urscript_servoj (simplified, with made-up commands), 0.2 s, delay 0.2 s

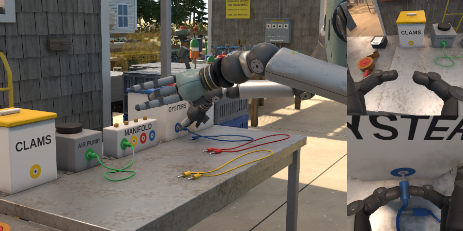R joints 17 39 -15 83 -16 -56 143, 675 -487 851, 60 -36 -71, -37 -92 15, 9, tips 0 -15 129, 23 89 140, 0 12 131, -23 89 140. L joints -21 59 26 126 -37 -21 156, 576 387 1100, 90 -20 -39, -27 -95 -14, 22, tips 0 21 129, 23 -99 132, 0 -19 131, -23 -100 131. Torso joints 786. Base. Camera 259 1617 1286, 21 -96 -17, -98 -21 0
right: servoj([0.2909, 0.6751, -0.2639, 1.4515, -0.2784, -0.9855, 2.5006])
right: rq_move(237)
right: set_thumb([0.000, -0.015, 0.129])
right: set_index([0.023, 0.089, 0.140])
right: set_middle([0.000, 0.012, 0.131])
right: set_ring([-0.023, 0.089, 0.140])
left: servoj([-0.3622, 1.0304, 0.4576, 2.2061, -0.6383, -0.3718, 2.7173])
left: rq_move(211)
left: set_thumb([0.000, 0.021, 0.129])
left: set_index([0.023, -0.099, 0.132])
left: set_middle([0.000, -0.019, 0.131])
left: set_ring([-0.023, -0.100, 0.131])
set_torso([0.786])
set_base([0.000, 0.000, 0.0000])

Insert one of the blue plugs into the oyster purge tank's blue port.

right: servoj([0.2759, 0.6780, -0.2641, 1.4680, -0.2647, -0.9957, 2.5058])
right: rq_move(232)
right: set_thumb([0.000, -0.016, 0.129])
right: set_middle([0.000, 0.012, 0.132])
left: servoj([-0.3629, 1.0300, 0.4587, 2.2067, -0.6387, -0.3719, 2.7174])
left: set_index([0.023, -0.103, 0.128])
left: set_ring([-0.023, -0.103, 0.129])
set_base([0.000, 0.000, -0.0003])
